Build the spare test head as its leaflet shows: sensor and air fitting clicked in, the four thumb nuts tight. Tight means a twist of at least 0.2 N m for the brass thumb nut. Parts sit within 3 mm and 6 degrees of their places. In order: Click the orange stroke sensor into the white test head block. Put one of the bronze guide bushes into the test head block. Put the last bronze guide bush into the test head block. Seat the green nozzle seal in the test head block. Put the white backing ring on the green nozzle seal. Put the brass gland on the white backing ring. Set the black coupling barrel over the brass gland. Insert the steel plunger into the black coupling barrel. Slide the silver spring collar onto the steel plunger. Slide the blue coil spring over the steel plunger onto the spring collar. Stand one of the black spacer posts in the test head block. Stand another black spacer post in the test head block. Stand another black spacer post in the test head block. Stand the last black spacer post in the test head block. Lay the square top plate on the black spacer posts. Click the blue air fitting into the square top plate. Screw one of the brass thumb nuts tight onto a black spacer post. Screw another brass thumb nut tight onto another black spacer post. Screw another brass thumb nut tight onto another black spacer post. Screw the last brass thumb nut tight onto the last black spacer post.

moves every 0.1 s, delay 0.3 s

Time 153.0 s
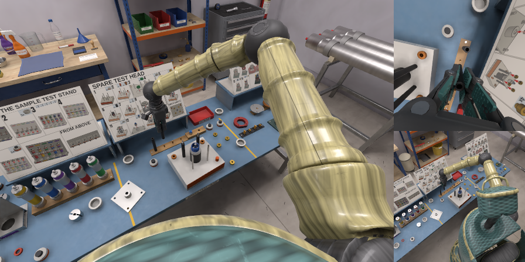C548 R451669415500600501454499589012e548548379 E484548

R531466473499511500500e534469488
R532472468499510499500e534470486
R531474465499509499500e534472485
R531478462499509499500e534475484
R532480460499509499500e533476483
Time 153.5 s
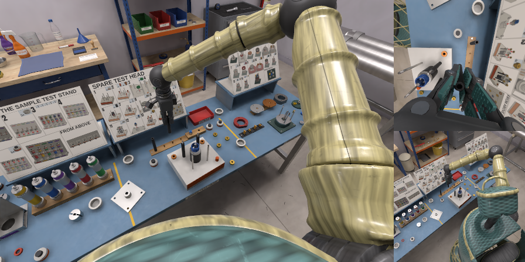C548 R466648402499600501472499596012e566529373 E484548

R532481460499508500500e533478482
R531482460499508500500e533479481
R530487461499509499500e529483482
R528494464499510499500e525488484
R518505475499508499500
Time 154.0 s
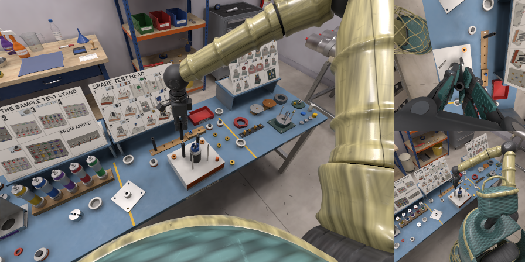C548 R484637381499600501488499599012e584516363 E484548

R509514488499506499500
R502516496
R501512499499501500500
R500507499
R500504499
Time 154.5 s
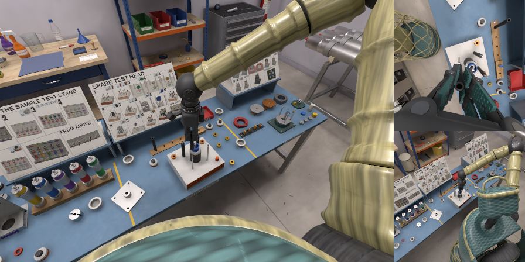C548 R493640370500600500501500600012e590513360 E484548

R500503500
R499503500
hold
hold
hold
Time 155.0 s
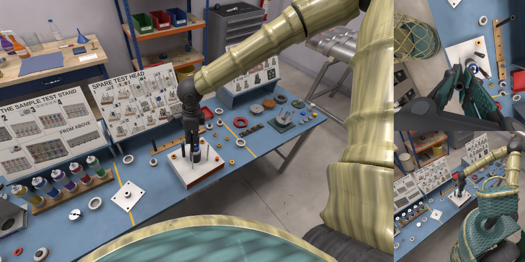C548 R493643370500600500501500600012e589514361 E484548

hold
R499505500
R499511501e498508505
R500512501
R500511501
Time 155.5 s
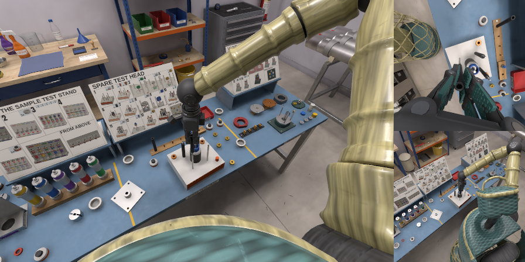C548 R493644370500600500501500600012e588515361 E484548

R500514499
R500520499
R500525500e492513509
R500528500e491517511
R500529500e490518511
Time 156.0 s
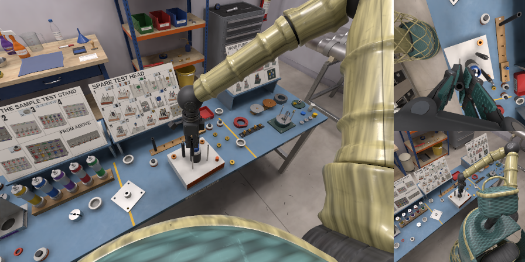C548 R493652371500600500501500600012e585519365 E484548

R500529499e489517510
R500529499e489517509
R500529500e489517509
R500528500e490517509
R500524500e491515507
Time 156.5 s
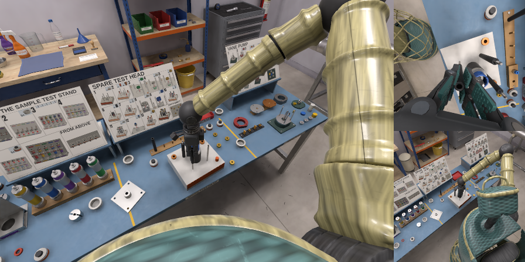C548 R493668370500600499501501600012e580528370 E484548

R500519499e493512505
R500512499e496510504
R500506499
hold
R500501500
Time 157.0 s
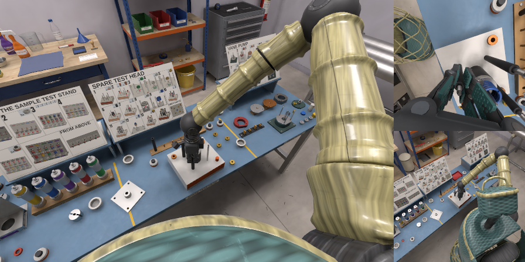C548 R493680370500600499501501600012e576536374 E484548

hold
R500501500500500500514
R500501500500500500510
hold
hold
hold
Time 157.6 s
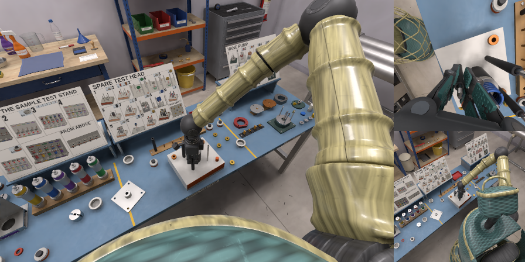C548 R493681370500600499502501600023e576537374 E484548

hold
R500488500
R499474500
R498465500501504500500e511477489
R496462501500508500524e512479489
R487462508500513500500e503480491
